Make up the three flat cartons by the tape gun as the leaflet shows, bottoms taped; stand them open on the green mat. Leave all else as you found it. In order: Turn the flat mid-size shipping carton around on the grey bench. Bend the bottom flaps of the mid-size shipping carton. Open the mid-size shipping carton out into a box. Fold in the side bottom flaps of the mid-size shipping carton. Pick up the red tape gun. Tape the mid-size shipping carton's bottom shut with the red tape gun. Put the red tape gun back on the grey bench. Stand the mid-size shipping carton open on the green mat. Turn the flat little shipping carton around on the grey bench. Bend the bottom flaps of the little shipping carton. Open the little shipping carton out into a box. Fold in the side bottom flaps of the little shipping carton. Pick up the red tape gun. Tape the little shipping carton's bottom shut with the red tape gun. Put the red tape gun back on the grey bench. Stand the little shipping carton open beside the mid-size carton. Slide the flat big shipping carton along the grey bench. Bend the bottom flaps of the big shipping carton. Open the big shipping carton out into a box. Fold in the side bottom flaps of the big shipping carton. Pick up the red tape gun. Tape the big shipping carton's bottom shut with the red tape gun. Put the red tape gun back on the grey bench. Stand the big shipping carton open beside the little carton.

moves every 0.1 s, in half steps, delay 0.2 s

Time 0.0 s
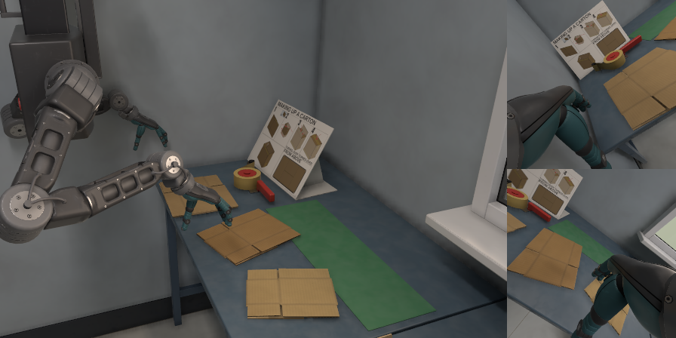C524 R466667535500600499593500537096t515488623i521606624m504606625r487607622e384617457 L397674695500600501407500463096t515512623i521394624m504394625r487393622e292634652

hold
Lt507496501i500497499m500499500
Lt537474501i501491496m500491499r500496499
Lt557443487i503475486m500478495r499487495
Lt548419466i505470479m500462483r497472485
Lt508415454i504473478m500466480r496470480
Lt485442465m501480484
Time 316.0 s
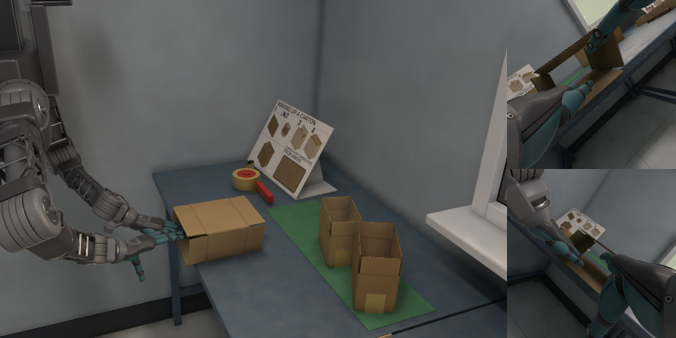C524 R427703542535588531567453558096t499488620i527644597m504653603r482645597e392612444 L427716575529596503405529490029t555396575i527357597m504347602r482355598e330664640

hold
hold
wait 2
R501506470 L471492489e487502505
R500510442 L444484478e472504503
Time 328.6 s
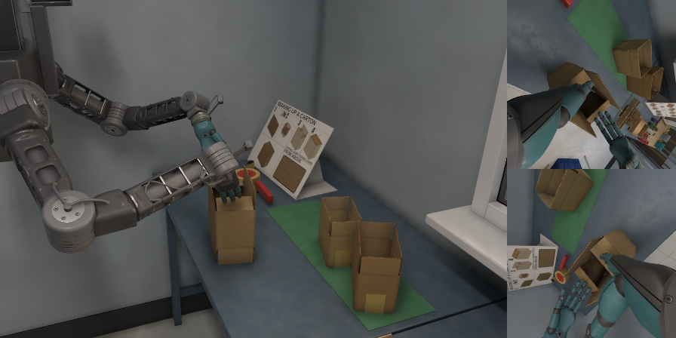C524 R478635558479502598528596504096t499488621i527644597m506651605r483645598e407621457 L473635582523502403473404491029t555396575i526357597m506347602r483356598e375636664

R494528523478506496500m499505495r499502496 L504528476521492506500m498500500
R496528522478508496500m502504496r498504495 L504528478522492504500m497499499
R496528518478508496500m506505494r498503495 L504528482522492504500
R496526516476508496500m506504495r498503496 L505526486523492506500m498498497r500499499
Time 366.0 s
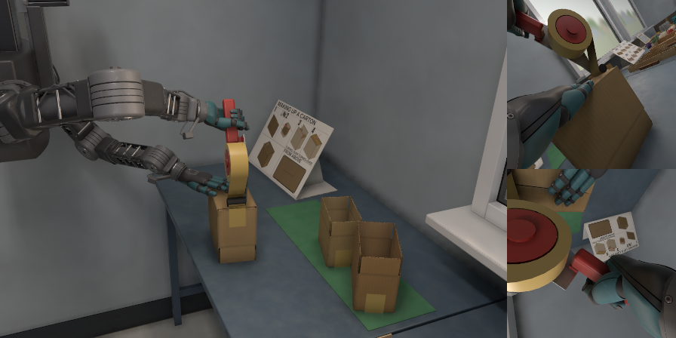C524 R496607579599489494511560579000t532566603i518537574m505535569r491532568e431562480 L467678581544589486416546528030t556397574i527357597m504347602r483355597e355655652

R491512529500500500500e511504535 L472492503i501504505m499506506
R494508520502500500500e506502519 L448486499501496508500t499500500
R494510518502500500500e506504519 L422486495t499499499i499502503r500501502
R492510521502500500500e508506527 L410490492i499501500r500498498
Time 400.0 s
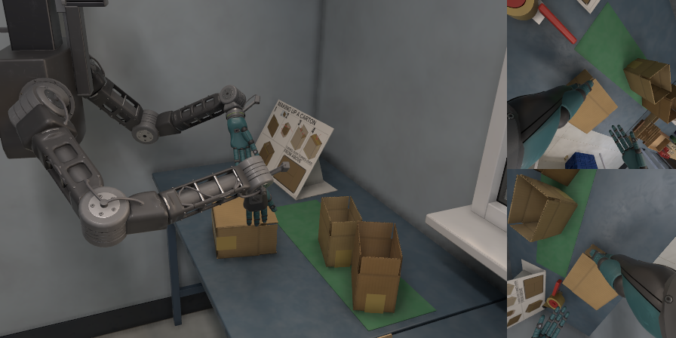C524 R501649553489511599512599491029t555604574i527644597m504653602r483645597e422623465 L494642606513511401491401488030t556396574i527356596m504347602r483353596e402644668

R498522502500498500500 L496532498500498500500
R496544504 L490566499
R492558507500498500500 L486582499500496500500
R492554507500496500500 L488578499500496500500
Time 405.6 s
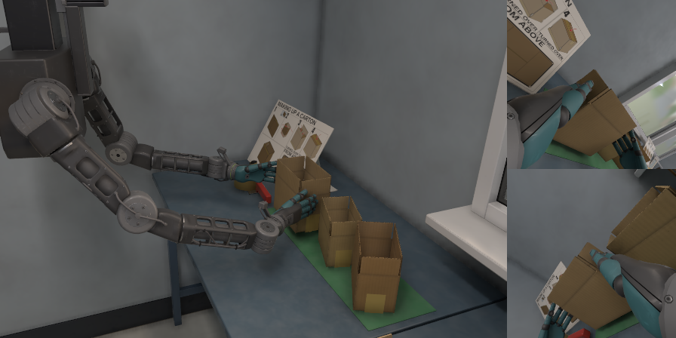C524 R522676585482501598598503518029t555604574i527643597m505653602r482645598e425647515 L511677621542501409409496458030t556396574i527357597m504346601r483353596e380660654

R495512508502494500500 L501508492498508498500
R494506504500494500500m499488512 L498504500498504498500
R496500498500496500500 L494502506500502500500m500512511
R498500494502498500500 L493498511500502500500m499509508
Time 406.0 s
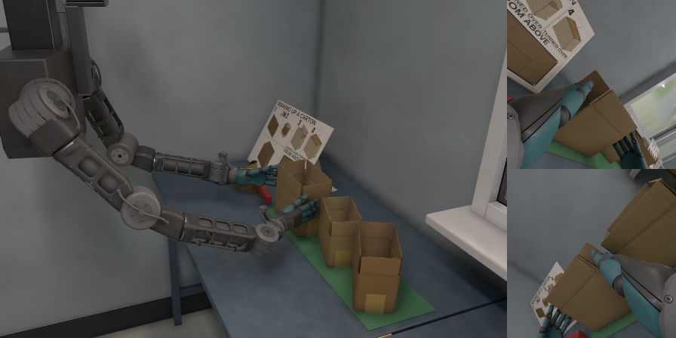C524 R523680586484501599599503516029t555604574i527643597m505652603r482645598e427646518 L512681621543501410410496457028t556396574i527357597m505349604r483353596e382660651

R499500492502500500500 L493500515500500500500m499506506
Rm500496503 L497500510m499502503
Rm500499500 Lm499503503
R500500500m500501499 Lm499502502
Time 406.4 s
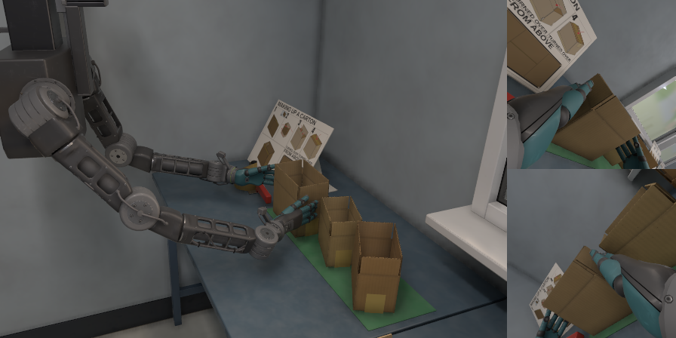C524 R524680585485501599599502514025t555604574i527643597m504644611r482645598e426646518 L511681624545501411411497455024t556396574i527357597m505356611r483353596e380661651

Rm500501499 Lm499500500
Rm500502498 Lm500498498
Rm500503497 Lm500497497
R500500498m500507493 Lm500496496
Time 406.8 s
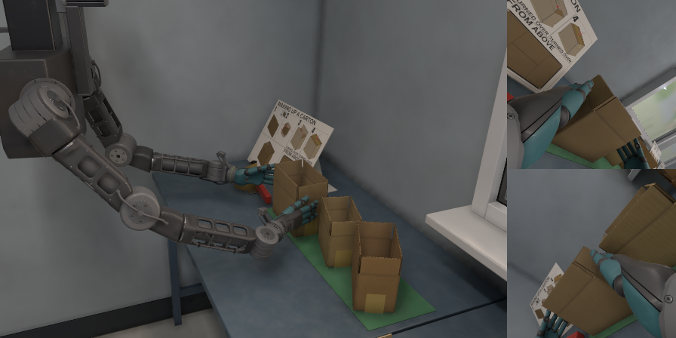C524 R524680584485501599599503515025t555604574i527643597m504644611r482645598e426646518 L510681625545501411411497455024t556396574i527357597m504357613r483353596e380661652

Rm500507494 L500498498m500493493
R500500498m500505495 Lm500493492
Lm500495494
hold
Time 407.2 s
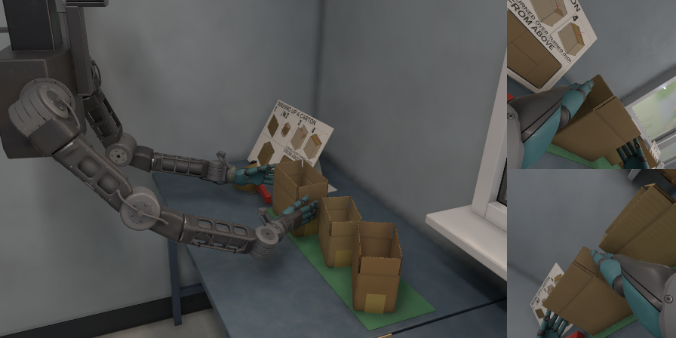C524 R524680584485501599599503515028t555604574i527643597m504652604r482645598e427646518 L510681624545501411411497455027t556396574i527357597m504352608r483353596e380661652

hold
R467498490500502500500 L469498490500498500500
R435498483500504500500e413560440 L436496479500496500500
R412502478500506502500e401556433 L416500470498494500500
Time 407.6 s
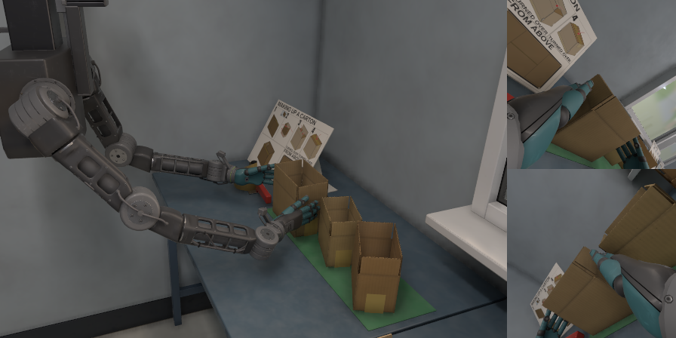C524 R524680584485501599599503515029t555604574i527643597m504653602r482645598e426646518 L510681624545501410411497455029t556396574i527357597m504347602r483353596e380661652

R414498480500506502500e408542445 L420498472498494500500
R422488482502504500500e412530450 L428486475
R423482484502502500500 L426482479500498500500e419502514
R417478484 L418478482500498500500e417498522
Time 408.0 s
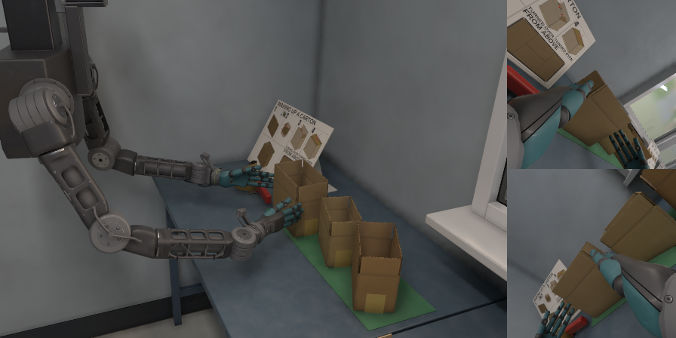C524 R508679580489502599599503511029t555604574i527643597m504653602r482645598e407657505 L496680619548501412412496452029t556396574i527357597m504347602r483353596e363664651

R421474486 L421474486e424492526
R451482492 L451480492
R484492499
L504496500
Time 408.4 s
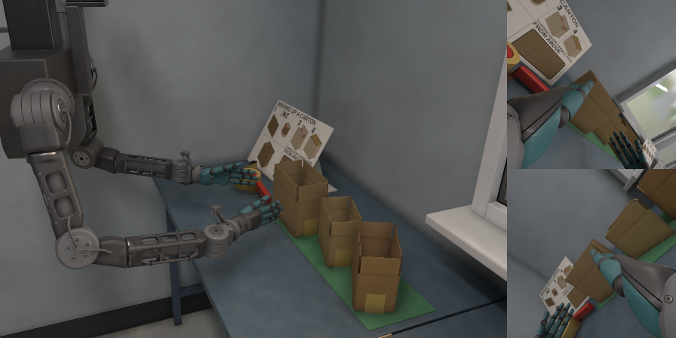C524 R492674576490501599599503510029t555604574i527643597m504653602r482645598e391660494 L479675615550502413413496450029t556396574i527357597m504347602r483353596e346664656

hold
hold
hold
hold
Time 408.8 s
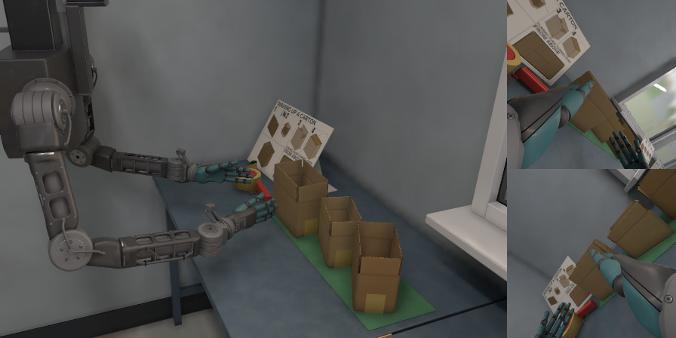C524 R490673576490501599599503510029t555604574i527643597m504653602r482645598e389660493 L477674615549501413413497451029t556396574i527357597m504347602r483353596e344663657

hold
hold
hold
hold
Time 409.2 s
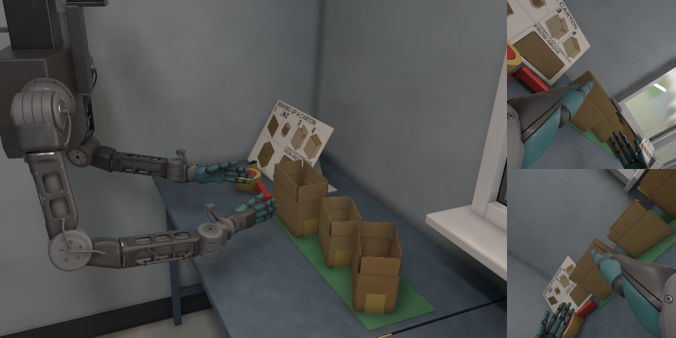C524 R490673576490501599599503510029t555604574i527643597m504653602r482645598e389660493 L477674615549501413413497451029t556396574i527357597m504347602r483353596e344663657

hold
hold
hold
hold
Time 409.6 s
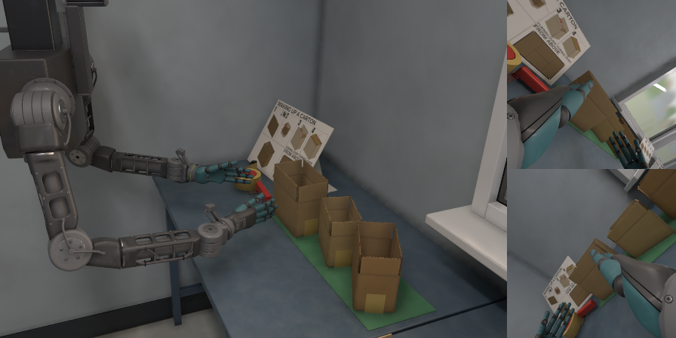C524 R490673576490501599599503510029t555604574i527643597m504653602r482645598e389660493 L477674615549501413413497451029t556396574i527357597m504347602r483353596e344663657

hold
hold
hold
hold
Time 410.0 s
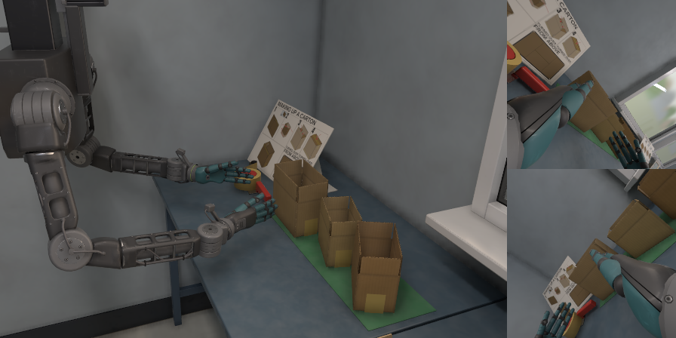C524 R490673576490501599599503510029t555604574i527643597m504653602r482645598e389660493 L477674615549501413413497451029t556396574i527357597m504347602r483353596e344663657

done
